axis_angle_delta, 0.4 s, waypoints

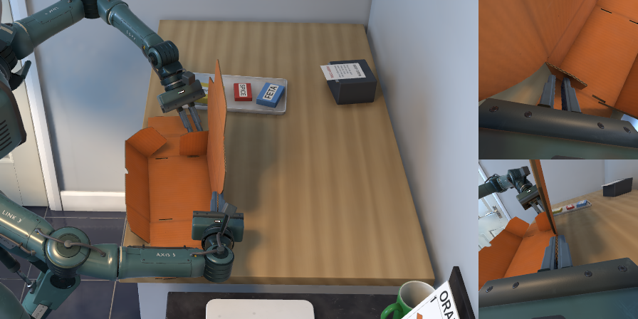R 612 -108 71, -2 100 -4, 100 2 -6, 3. L 551 142 70, 40 -48 -78, -88 -43 -18, 12. Base. Camera 627 -1321 1187, 2 77 -64, 100 0 3

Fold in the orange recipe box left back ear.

right position: 0.2 0.0 -0.5; rotation: -0.65 0.61 -0.45 1.3; gripper: 0.0
left position: 2.6 -6.3 0.5; rotation: 0.33 0.02 0.94 21.9; gripper: 1.3
base: 0.0 0.0 0.0
